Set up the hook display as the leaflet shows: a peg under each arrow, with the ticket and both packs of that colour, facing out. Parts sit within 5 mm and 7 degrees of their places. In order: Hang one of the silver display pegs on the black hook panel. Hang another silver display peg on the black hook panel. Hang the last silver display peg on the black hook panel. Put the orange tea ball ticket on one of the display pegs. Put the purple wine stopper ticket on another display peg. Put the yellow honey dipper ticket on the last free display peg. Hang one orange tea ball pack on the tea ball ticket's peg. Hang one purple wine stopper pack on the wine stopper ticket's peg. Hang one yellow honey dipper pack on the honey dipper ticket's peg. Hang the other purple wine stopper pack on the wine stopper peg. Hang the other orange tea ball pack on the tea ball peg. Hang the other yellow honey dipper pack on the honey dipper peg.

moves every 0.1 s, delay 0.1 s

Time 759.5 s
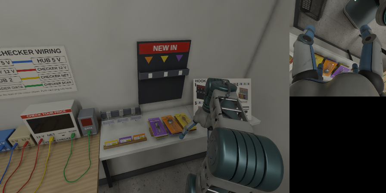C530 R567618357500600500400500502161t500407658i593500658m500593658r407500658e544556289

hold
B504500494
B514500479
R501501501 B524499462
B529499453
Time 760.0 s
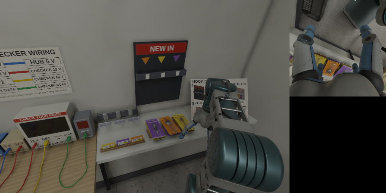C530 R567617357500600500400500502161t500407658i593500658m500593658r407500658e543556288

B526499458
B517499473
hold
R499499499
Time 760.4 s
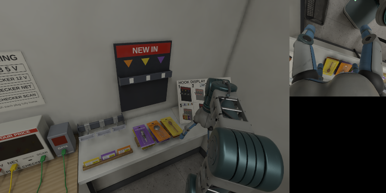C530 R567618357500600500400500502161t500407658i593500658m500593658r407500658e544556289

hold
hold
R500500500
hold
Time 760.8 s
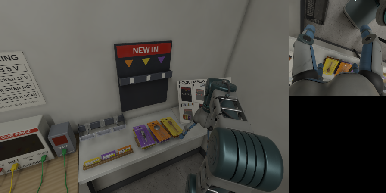C530 R567618357500600500400500502161t500407658i593500658m500593658r407500658e544556289

hold
hold
R492499502502506502500t500511500i490500500m500490500r510500500
R483498504505513504500t500512500i488500500m500488500r512500500
R472497504507520506500t500511500i489500500m500489500r511500500
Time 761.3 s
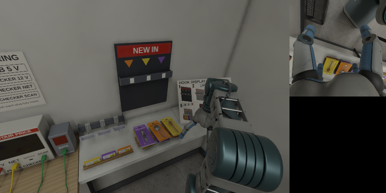C530 R565617358499600502400498508157t500413658i588500658m500588658r412500658e542556289

R463498505509525508500t500510499i490500499m500490499r510500499
R458498506510529510500t500511500i489500500m500489500r511500500
R456497507511531512500t500511500i489500500m500489500r511500500
R456497508510532514500t500512500i489500500m500489500r511500500
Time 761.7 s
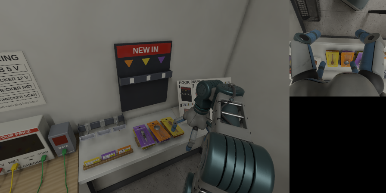C530 R549616361492598517411485543129t500427658i575500658m500575658r425500658e536558282

R456498508509531515500t500511500i489500500m500489500r511500500
R457498508508530516500t500511500i489500500m500489500r511500500
R458497507507530517500t500512500i489500500m500489500r511500500
R460498507506530518500t500512500i489500500m500489500r511500500
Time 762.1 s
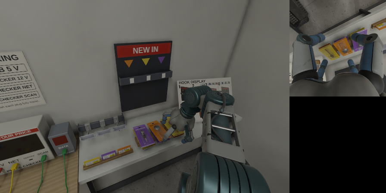C530 R531615365484592536444462574102t500441658i562500658m500562658r438500658e529561273

R461499507506529519500t500512500i488500500m500488500r512500500
R461499506505528521500t500511500i488500500m500488500r512500500e484509480
R462499506504527522500t500505500i488500500m500488500r512500500
R463500506504527523500t500504500i494500500m500494500r506500500
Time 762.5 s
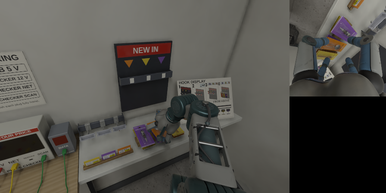C530 R514614368477583551493447584074t500456658i548500658m500548658r452500658e522565265

R465501506503526523500i498500499m500498499r502500499
R466501505502525524500t500507499i493500498m500493498r507500498
R467502506501524525500t500501500i497500500m500497500r503500500
R468503505500523526500
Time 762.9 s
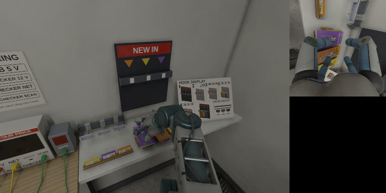C530 R501614371473574562537449578065t500459658i543500657m500543657r457500657e520566260

R469504505500523527500
R470504505499522527500
R472505504498521527500
R474505505497521528500
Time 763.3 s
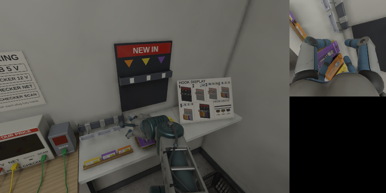C530 R486615374468562572580476556064t500459658i541500658m500541658r459500658e517564257

R475506504497520529500e482490501
R477506504496519529500e475488503
R479507503495518529500e478488505
R483507503494518530500e485490507
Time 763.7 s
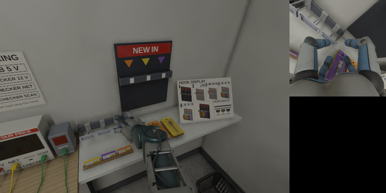C530 R476618376466552578594516530064t500459658i541500658m500541658r459500658e509560259

R485507502493517529500e485491508
R488506502494514526500e485493508
R490505502495512521500e487494507
R494504501496508514500e491496505
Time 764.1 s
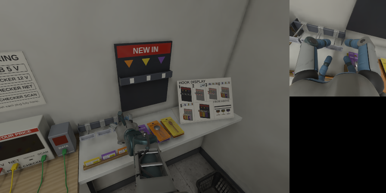C530 R469621377465545582584555505064t500459658i541500658m500541658r459500658e503557262

R496502500498504508500e494498503
R499501500499502504500
R500500500500501501500
hold
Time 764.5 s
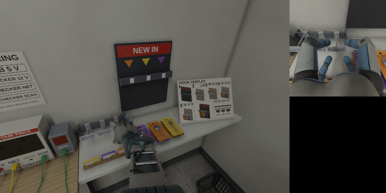C530 R468621377465544583577564499064t500459658i541500658m500541658r459500658e501556263

hold
R497506503504500501500
R494512506507500503500
R492517510509499504500e493499533
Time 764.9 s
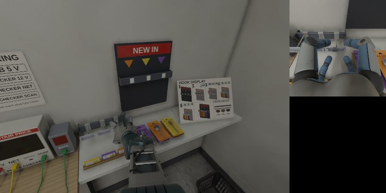C530 R467623378465540584576565501064t500459658i541500658m500541658r459500658e501556267

R491517513511499504500e491502543
R489514519512500505500e493507549
R488509526511501505500e494512549
R489506528510500505500e495516545
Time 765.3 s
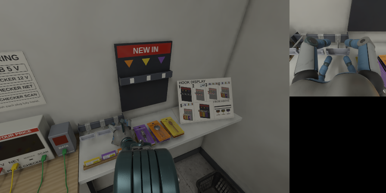C530 R463629385463525589572568511064t500459658i541500658m500541658r459500658e498558286

R488505526510500504500
R490505524509500503500
R490505522507500503500
R493503516505500502500
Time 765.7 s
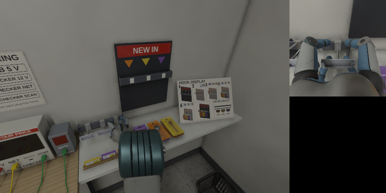C530 R458631396462511592569570520064t500459658i541500658m500541658r459500658e496566302

R495501509503499501500
R498500504501499501500
R500500502
hold
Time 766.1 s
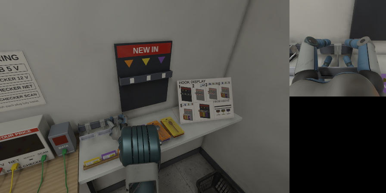C530 R457631400461507592567570523064t500459658i541500658m500541658r459500658e496568306

hold
Rt500506500i494500500m500494500r506500500
hold
Rt500506500i494500500m500494500r506500500
Rt500506500i494500500m500494500r506500500
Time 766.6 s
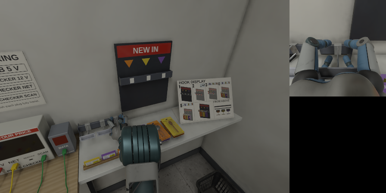C530 R456631400461507592567570523054t500464658i536500658m500536658r464500658e496568306

Rt500506500i494500500m500494500r506500500
Rt500506500i494500500m500494500r506500500
Rt500506500i494500500m500494500r506500500
Rt500506500i494500500m500494500r506500500
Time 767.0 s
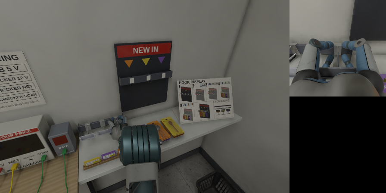C530 R456631400461507592567570523040t500471658i530500658m500530658r470500658e496568306

Rt500506500i494500500m500494500r506500500
Rt500506500i494500500m500494500r506500500
Rt500506500i494500500m500494500r506500500
Rt500506500i494500500m500494500r506500500
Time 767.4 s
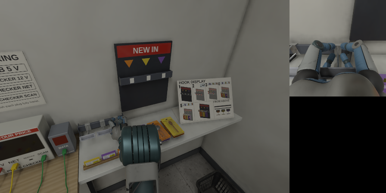C530 R456631400461507592567570523026t500478658i523500658m500523658r477500658e496568306

Rt500506500i494500500m500494500r506500500
Rt500506500i494500500m500494500r506500500
Rt500506500i494500500m500494500r506500500
Rt500506500i494500500m500494500r506500500
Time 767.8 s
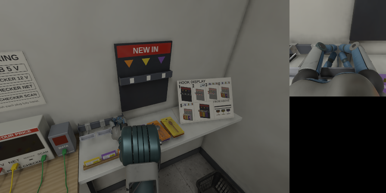C530 R456631400461507592567570523011t500486658i516500658m500516658r484500658e496568306

Rt500506500i494500500m500494500r506500500
Rt500506499i494500499m500494499r506500499
R500499500t500501499i493500499m500493499r507500499
R501493500t500506497i493500496m500493496r508500496
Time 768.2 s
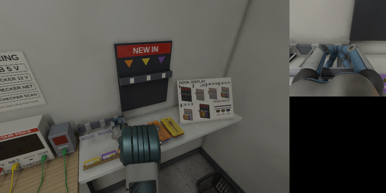C530 R456631400461507592567570523003t500490659i511500658m500511659r488500659e496568306

R500485500t500510494i488500492m500487492r513500492
R500478500t500512493i485500490m500485490r514500490
R500477500t500509495i488500493m500487492r511500493
R501481500t500509495i487500493m500486492r512500493
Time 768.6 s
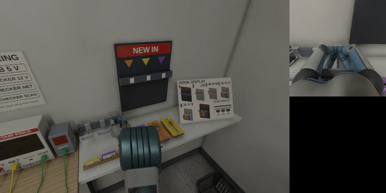C530 R456625400461507592567570523000t500492657i509500657m500510658r490500657e496564299

R500488500t500510495i486500492m500484491r514500492
R500494500t500511494i484500491m500482490r516500491
hold
hold
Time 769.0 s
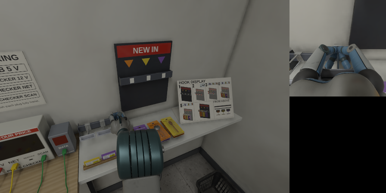C530 R457620400461507592567570523000t500492657i509500657m500510658r490500657e495562296

hold
R505492493t500508496i489500494m500488493r510500495
R512482487
R522471484m500487493
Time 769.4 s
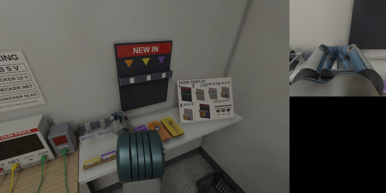C530 R459617397461507592567570523000t500491658i509500657m500510658r490500658e497560291

R529466487t500509495i488500493m500485492r513500493
R537464498t500510495i486500492m500484491r514500492
R542465509t500511494i484500491m500482489r516500491
R545467516
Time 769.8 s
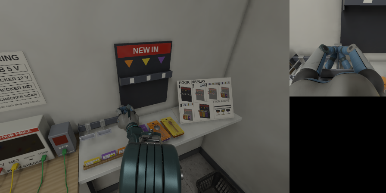C530 R473602396462507592567570523000t500492658i509500657m500510658r490500657e502556281

R545467516
R545467516501500500500
R545468517
R545468517
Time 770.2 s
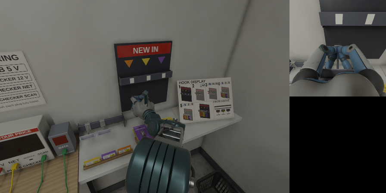C530 R492589402462507592567570523000t500492658i509500657m500510658r490500657e506556283

R546468516
R545468516
R545468516
R545467516
